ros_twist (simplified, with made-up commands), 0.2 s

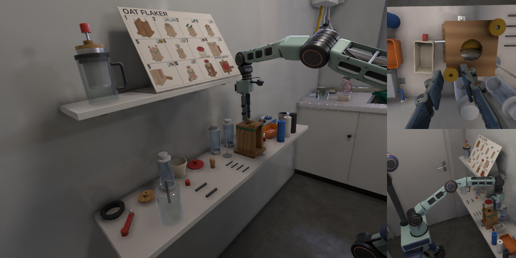R 685 -59 184, -3 2 -100, -25 97 3, 34. Base. Camera 136 790 480, 71 -62 -33, -68 -73 -11

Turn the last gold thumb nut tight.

twist: {linear: {x: 0.001, y: 0.002, z: 0.000}, angular: {x: 0.04, y: -0.02, z: 2.00}}
gripper: {position: 0.034}
cmd_vel: {linear: {x: 0.000, y: 0.000}, angular: {z: 0.00}}
